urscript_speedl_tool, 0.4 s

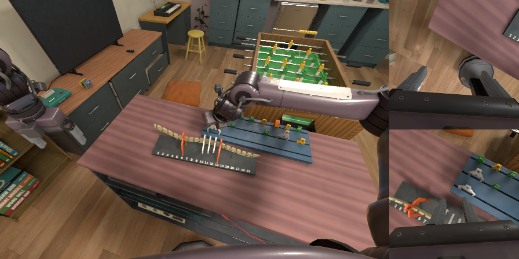R 73 498 461, -16 85 51, 96 0 29, 32. L -411 411 294, 0 100 0, 99 0 11, 110. Base. Head -7 50. Camera 676, 0 77 64, 100 0 0

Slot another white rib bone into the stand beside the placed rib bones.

speedl(in_tool([0.025, 0.027, 0.022, -0.37, -0.01, 0.59]), a=5) # right
rq_move(181) # right
speedl(in_tool([0.000, 0.000, 0.000, 0.00, 0.00, 0.00]), a=5) # left
rq_move(0) # left
set_base([0.000, 0.000, 0.000])
set_head([0.00, 0.00])
